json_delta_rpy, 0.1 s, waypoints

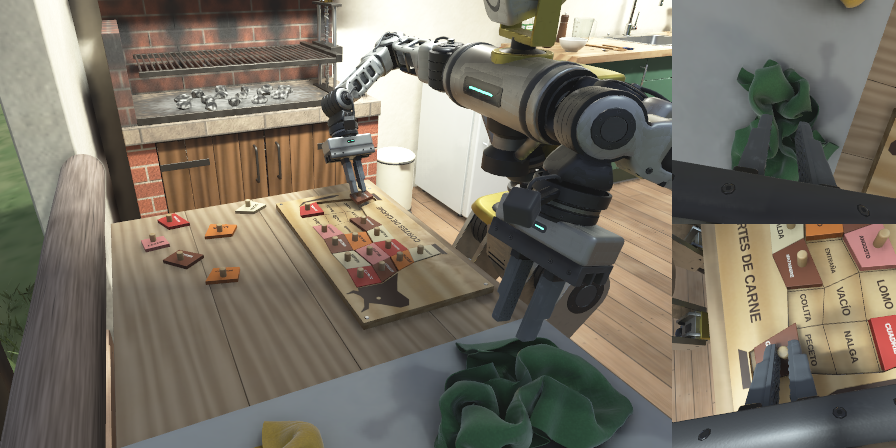R 257 -226 47, -6 58 -82, 99 11 0, 10. L 314 420 173, 25 4 -97, 15 -99 0, 25. Base. Camera 613 746 498, -26 -84 -47, -95 30 0

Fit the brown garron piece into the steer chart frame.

{"right": {"position": {"x": 0.0, "y": 0.0, "z": -1.1}, "grip": 0.07}, "left": {"position": {"x": 0.1, "y": -0.9, "z": -0.1}, "rotation": {"roll": 0.0, "pitch": 0.2, "yaw": -0.6}}, "base": {"forward": -0.1, "left": 0.0, "turn_left": 0.0}}
